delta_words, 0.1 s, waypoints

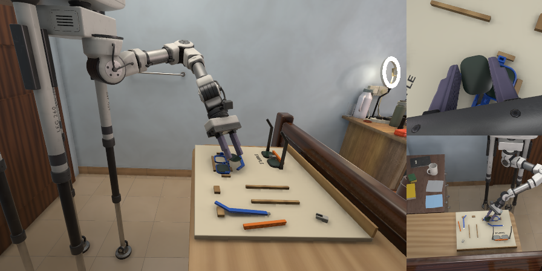R 113 279 592, 38 74 -55, -82 0 -57, 37. Base. Camera 348, 2 35 94, 100 -6 0

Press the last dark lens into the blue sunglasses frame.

R left 7 down 2 away 14 cw 7 close 5 B500500500
